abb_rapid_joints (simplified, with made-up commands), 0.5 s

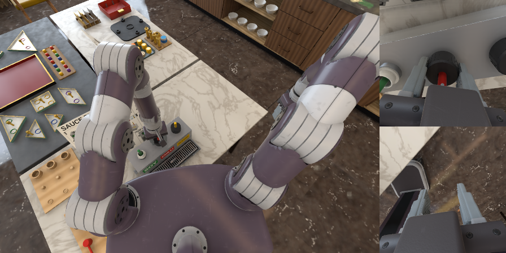R joints 45 29 12 107 0 33 -45, 331 -458 1069, -1 0 -100, 1 -100 0, 48. L joints -19 56 -1 125 1 3 28, 357 86 928, -3 1 -100, 17 -99 -2, 50. Torso joints 844. Base. Camera 5 -14 1701, 46 -7 -89, -15 -99 0
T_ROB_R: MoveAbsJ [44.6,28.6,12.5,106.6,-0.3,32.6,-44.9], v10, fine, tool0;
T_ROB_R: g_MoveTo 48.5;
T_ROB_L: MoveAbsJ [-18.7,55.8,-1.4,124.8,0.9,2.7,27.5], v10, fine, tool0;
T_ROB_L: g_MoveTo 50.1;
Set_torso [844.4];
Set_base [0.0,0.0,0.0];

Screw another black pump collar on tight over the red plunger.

T_ROB_R: MoveAbsJ [44.5,28.6,12.5,106.5,-0.3,32.7,-44.8], v10, fine, tool0;
T_ROB_L: MoveAbsJ [-19.1,57.3,-4.4,126.3,-20.9,1.8,-17.5], v30, fine, tool0;
T_ROB_L: g_MoveTo 44.3;
